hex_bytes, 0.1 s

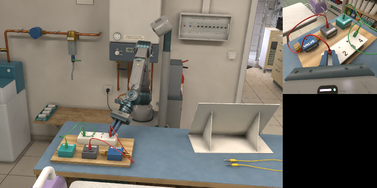R -126 761 1392, -46 66 -59, -79 -1 61, 12. Base. Camera 1705, 1 36 93, 100 -4 0

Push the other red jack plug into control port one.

7F2801810800800800FFF800800800
